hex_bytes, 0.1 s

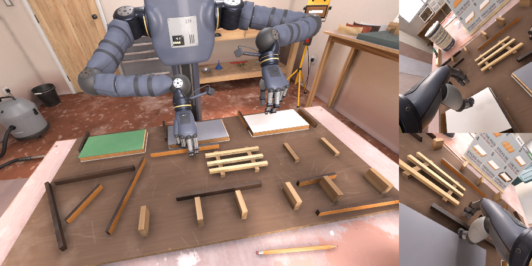R -53 451 477, 1 100 0, 14 0 -99, 33, tips 15 25 123, 23 74 125, 6 73 125, -10 40 63, -21 39 59. L 216 348 564, -1 100 0, -15 0 99, 39, tips 15 -20 125, 24 -74 126, 7 -74 126, -10 -40 66, -21 -39 60. Base. Camera 482, -4 63 78, 100 6 0

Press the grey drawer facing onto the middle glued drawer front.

80081A7FA83E7FE8078508007F3800800800800800800800800800800800800800800800800800800800975800800800800800800800800800800800800800800800800800800
